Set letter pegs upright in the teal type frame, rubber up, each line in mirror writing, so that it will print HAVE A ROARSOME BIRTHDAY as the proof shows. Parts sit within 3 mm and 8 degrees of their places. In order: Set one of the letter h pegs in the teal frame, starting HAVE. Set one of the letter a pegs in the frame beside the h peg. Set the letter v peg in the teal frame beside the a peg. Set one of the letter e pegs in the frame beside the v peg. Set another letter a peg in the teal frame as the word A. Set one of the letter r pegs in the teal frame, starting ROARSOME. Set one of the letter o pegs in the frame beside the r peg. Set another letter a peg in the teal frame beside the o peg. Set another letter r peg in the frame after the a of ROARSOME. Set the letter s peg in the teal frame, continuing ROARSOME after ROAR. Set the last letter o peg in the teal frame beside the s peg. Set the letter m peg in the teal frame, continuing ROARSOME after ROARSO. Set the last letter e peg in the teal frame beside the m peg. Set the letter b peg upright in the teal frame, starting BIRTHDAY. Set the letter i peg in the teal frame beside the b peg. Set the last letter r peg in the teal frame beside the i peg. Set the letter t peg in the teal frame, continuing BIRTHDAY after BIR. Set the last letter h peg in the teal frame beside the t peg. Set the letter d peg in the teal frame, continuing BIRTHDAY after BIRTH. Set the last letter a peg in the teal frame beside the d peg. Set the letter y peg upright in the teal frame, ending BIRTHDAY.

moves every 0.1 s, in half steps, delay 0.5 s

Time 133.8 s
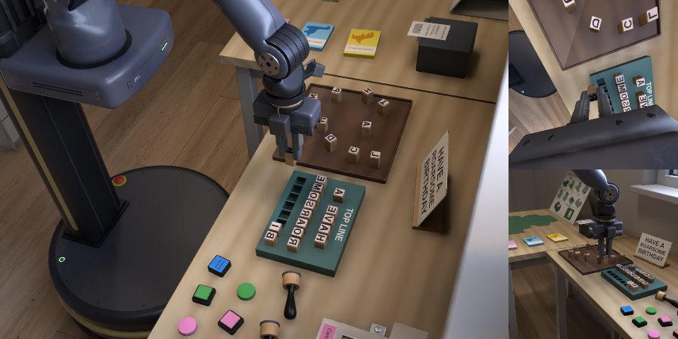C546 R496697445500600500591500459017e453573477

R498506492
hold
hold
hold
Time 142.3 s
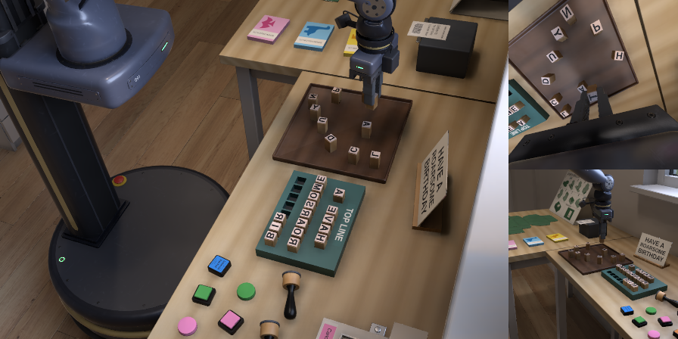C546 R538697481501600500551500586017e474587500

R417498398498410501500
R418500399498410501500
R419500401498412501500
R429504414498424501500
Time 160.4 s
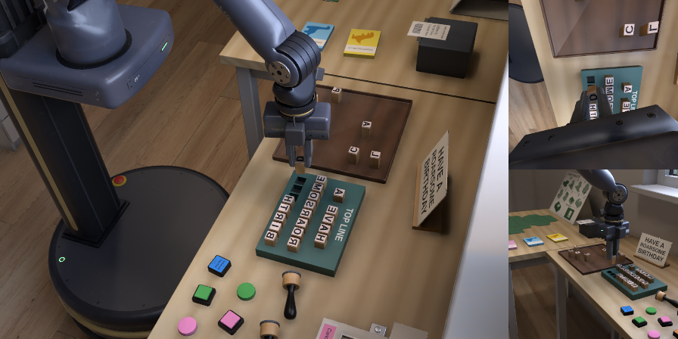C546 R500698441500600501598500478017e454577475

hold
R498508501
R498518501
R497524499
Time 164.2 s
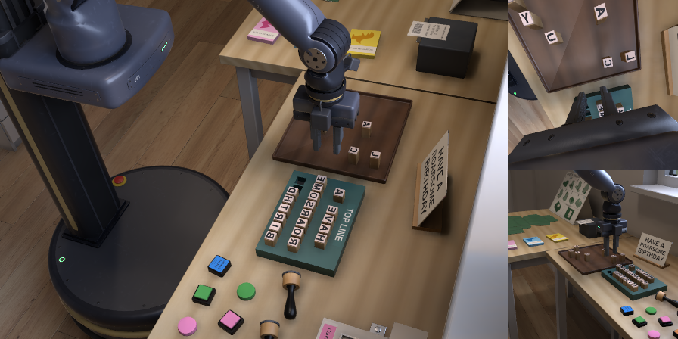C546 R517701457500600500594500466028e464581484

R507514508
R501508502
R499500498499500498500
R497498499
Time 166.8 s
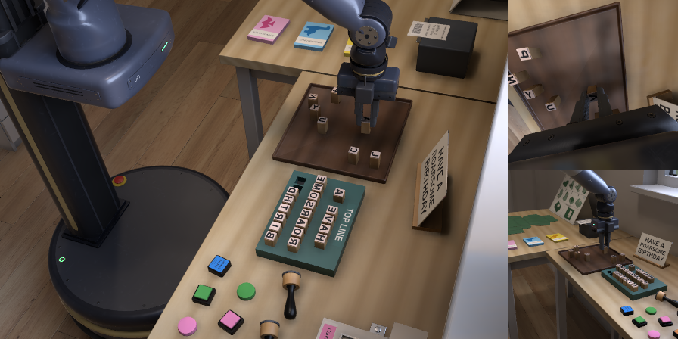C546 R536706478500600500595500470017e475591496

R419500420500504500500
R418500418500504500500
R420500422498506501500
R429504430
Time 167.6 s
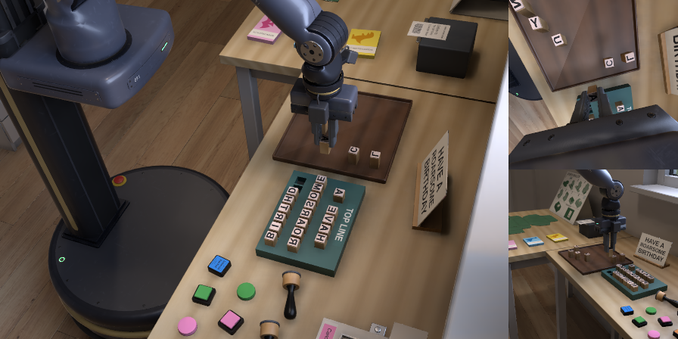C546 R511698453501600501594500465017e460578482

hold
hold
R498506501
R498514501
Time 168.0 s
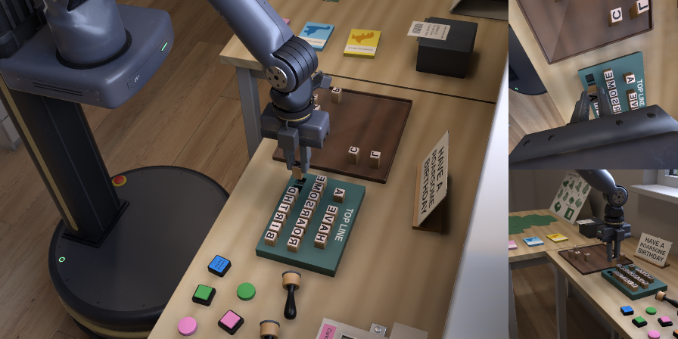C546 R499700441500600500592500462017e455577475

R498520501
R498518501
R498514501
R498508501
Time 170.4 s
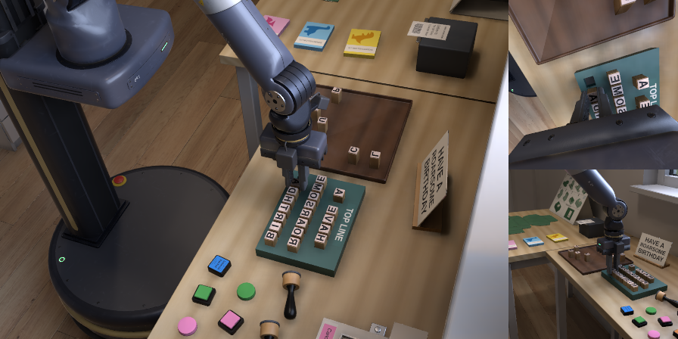C546 R498710440500600500592500462017e458584472

R498496501
R498486501
R499476503500498500500
R500460504500496500500
R501452513500490500500
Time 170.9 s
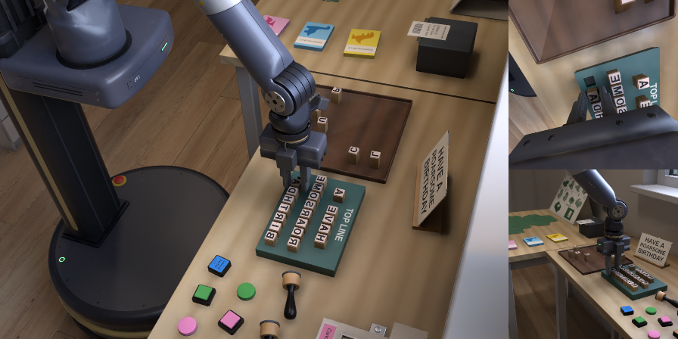C546 R498710440500600500592500462025e458584472

R507464535500472500500
R513486562500450500500
R520496590500428500500
R524498609500414500500
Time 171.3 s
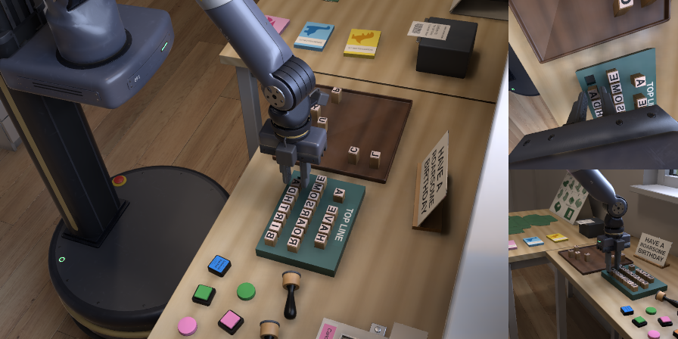C546 R498707441500600500593500463025e457582472

R525498618500408500500
R526500619500404500500
R526500619500404500500
R523502611502410499500
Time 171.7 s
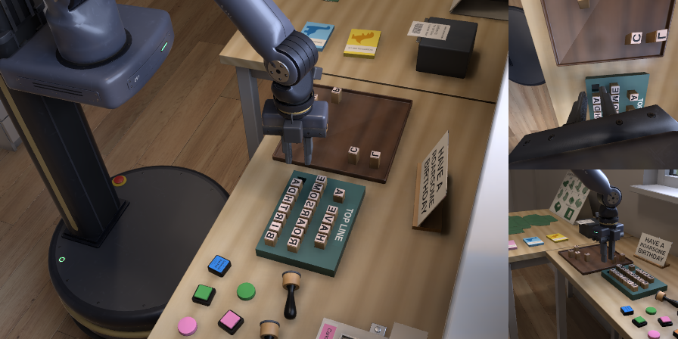C546 R501701450500600500599500489025e456576478

R518506591502428499500
R513514566500448500500
R508518537500468500500
R504516514502486499500
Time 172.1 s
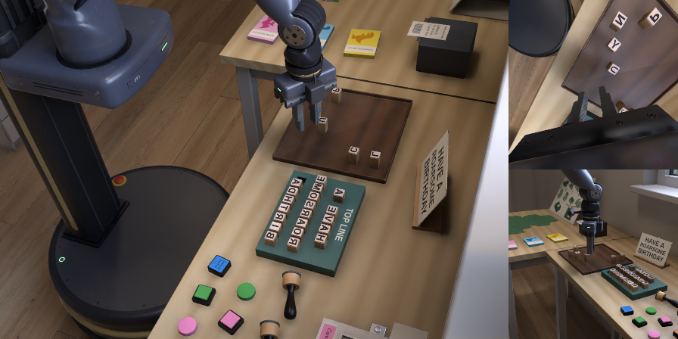C546 R507701475500600499583501556025e461573492

R499510503
hold
hold
hold
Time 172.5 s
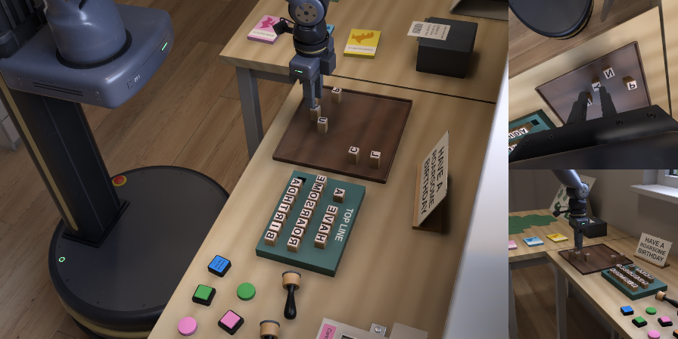C546 R511703493500600499547501588025e465573503

R499506498
R499512498
R497520499
R497522499
R497520499
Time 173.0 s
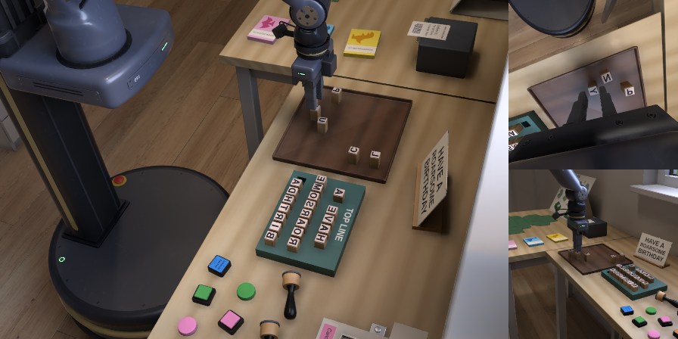C546 R511705494500600500544500590025e466575504

R497512499500500500475
R500506500
hold
hold
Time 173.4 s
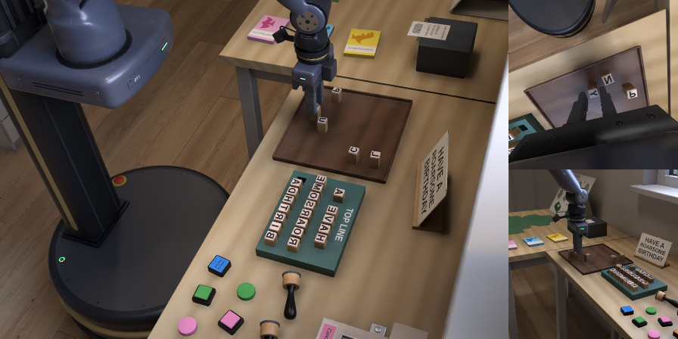C546 R511709494500600500544500590025e468577503

R497498499
R497488499
R497474499
R496452498500502500500
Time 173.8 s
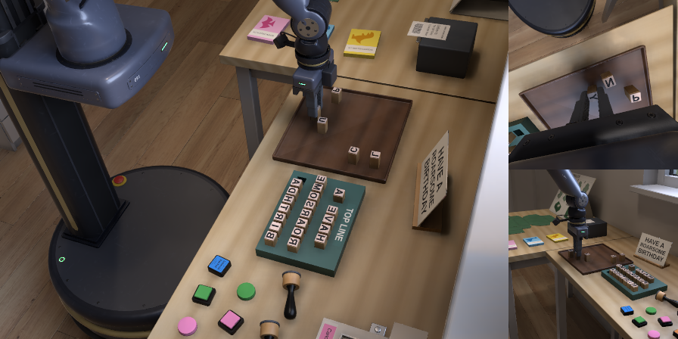C546 R511711494500600500544500590017e469579503

R496434493500508500500
R494444474500524500500
R488466451500540500500
R483484427500562500500
R479494408500580500500
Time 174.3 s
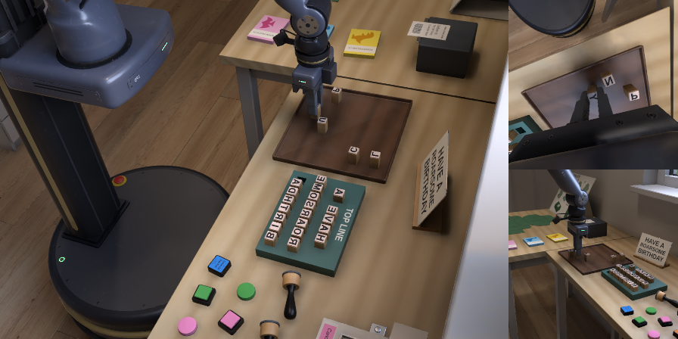C546 R511709494500600500544500590017e468578503

R478498399500590500500
R476500396500592500500
R475500394500594500500
R476500396500592500500
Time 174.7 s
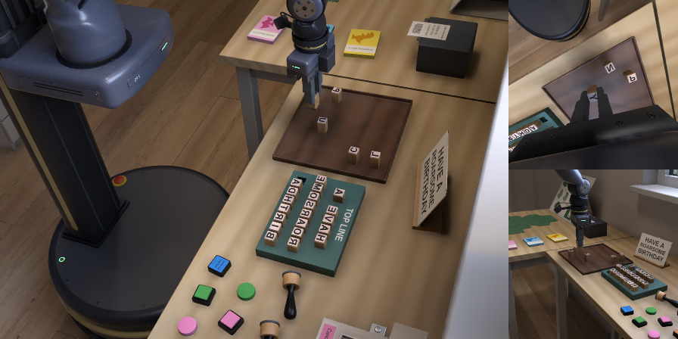C546 R510698489500600500559500581017e462571501

R479504408500580500500
R485512430500562500500
R490514455498542501500
R494512478498522501500
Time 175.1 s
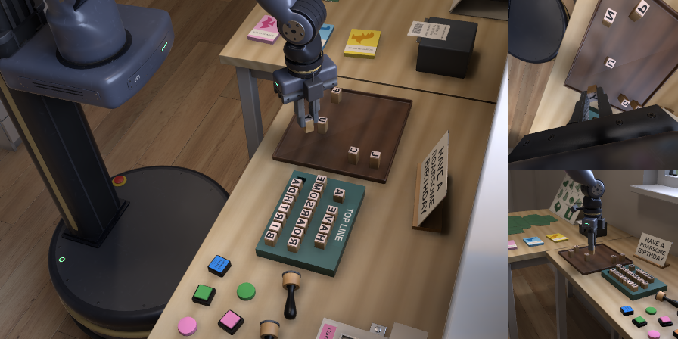C546 R505698468500600500595500530017e459572490

R498506492
hold
hold
hold
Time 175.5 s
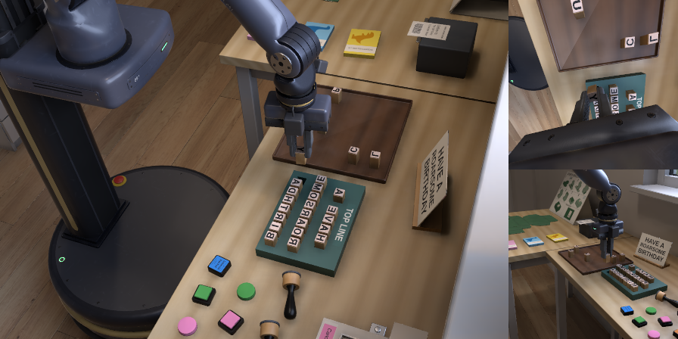C546 R501699448500600501596500471017e456575479

hold
R497508499
R496518500
R496524500
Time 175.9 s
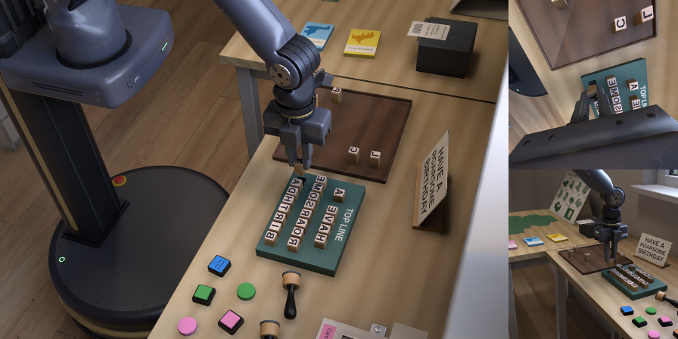C546 R501701445500600500592500462017e456577477

R498524501
R500520500
R498516501
R498512501
R498512501
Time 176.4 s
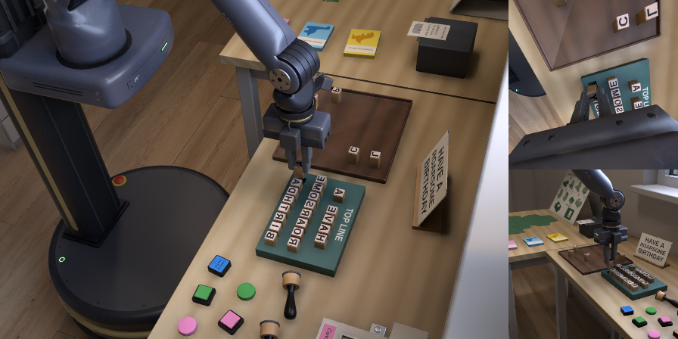C546 R500704445500600500592500462017e457578476

R498512501
R497510499
hold
hold
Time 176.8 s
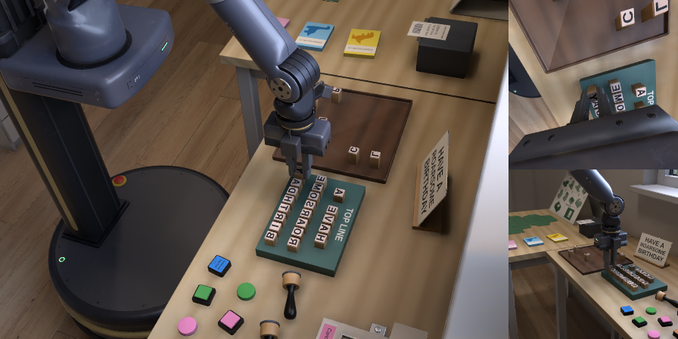C546 R500708445500600500592500462017e459581475

R500500500499500498513
hold
R498500501500500500500
hold
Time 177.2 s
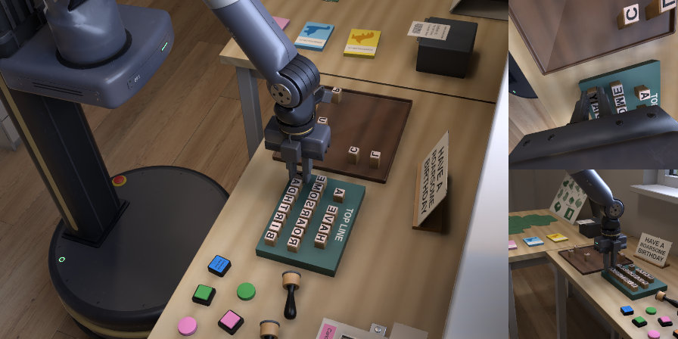C546 R500710445500600500592500462017e460583474

hold
R497492499
R497484499
R498464501
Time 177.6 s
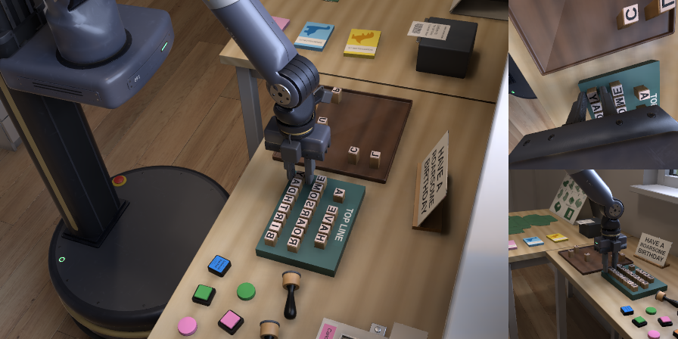C546 R500711445500600500593500462030e460583474

R495446503500500500540
R482432513
R464426526
R441424541
R423426554
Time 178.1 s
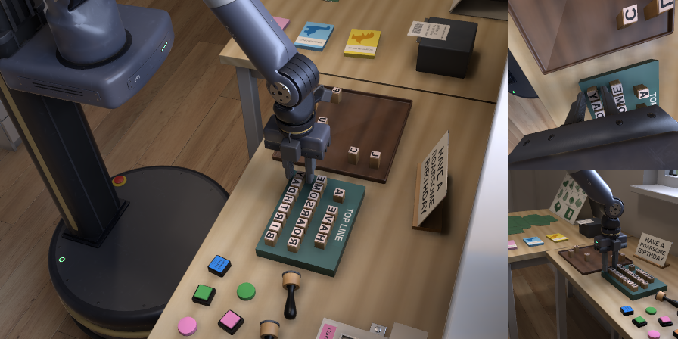C546 R500709445500600500593500462030e459582475

R419430556
R429440548
R452458533
R475478517
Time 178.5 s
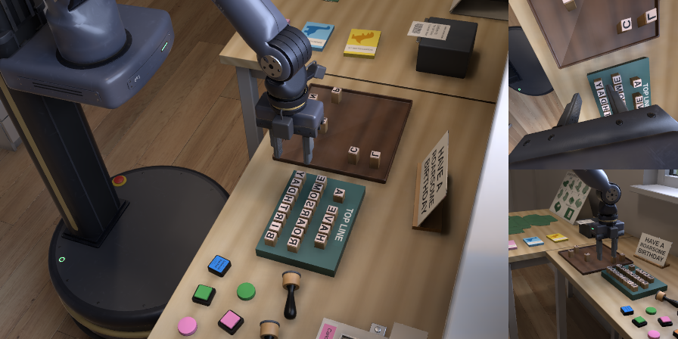C546 R497696448500600500592500462052e452571479

R491492505
R498496501
hold
hold
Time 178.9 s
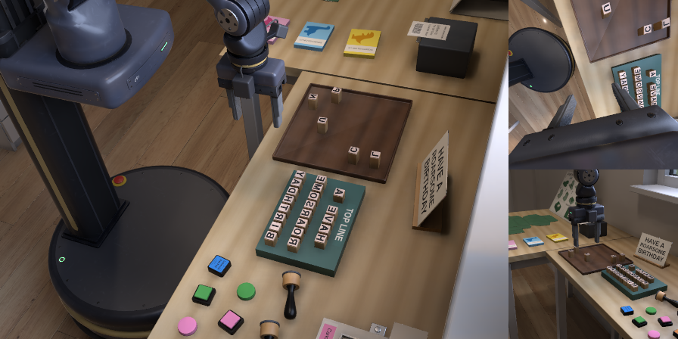C546 R481681459501600499593499462070e438556489

hold
hold
hold
hold
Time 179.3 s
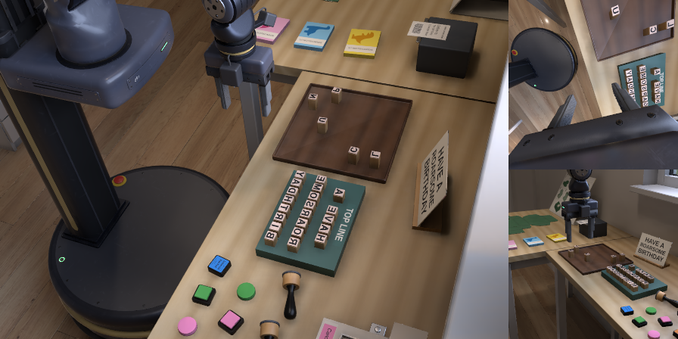C546 R478678461500600500593500462070e435553492

hold
hold
hold
hold
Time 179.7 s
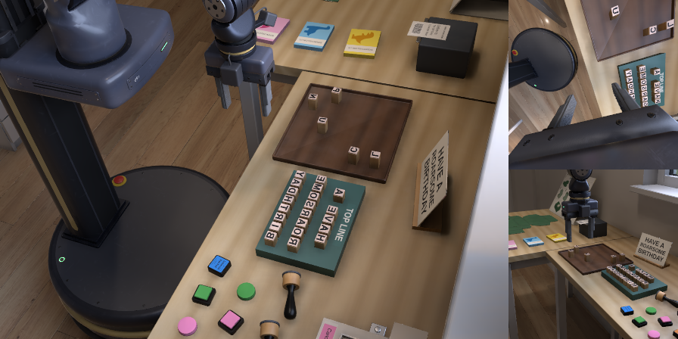C546 R478678461500600500593500462070e435553492

hold
hold
hold
hold
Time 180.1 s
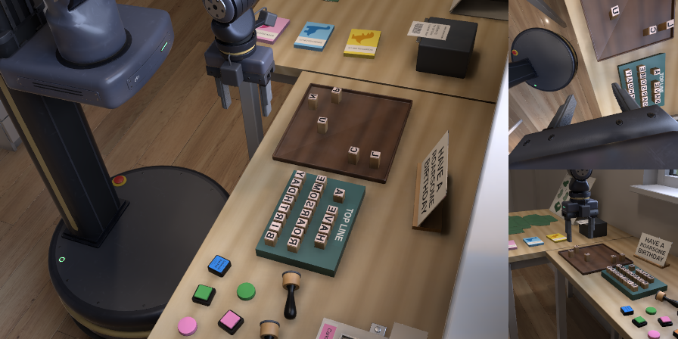C546 R478678461500600500593500462070e435553492

done
